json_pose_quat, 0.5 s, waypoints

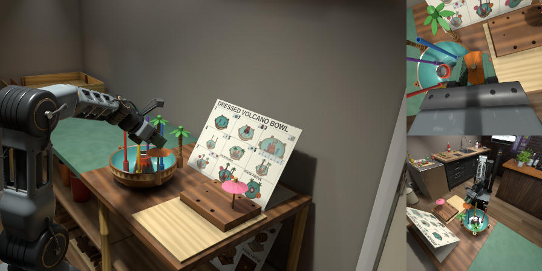R 538 -3 209, 67 -35 -66, -46 -89 0, 31. Base. Camera -345 -635 668, 82 43 -37, 49 -87 6
{"arm": {"position": [0.538, -0.003, 0.209], "rotation": [0.100, 0.885, -0.214, 0.401], "gripper": 0.031}, "base": [0.000, 0.000, 0.000]}

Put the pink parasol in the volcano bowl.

{"arm": {"position": [0.518, -0.038, 0.247], "rotation": [0.104, 0.882, -0.225, 0.400], "gripper": 0.035}, "base": [0.000, 0.000, -0.001]}
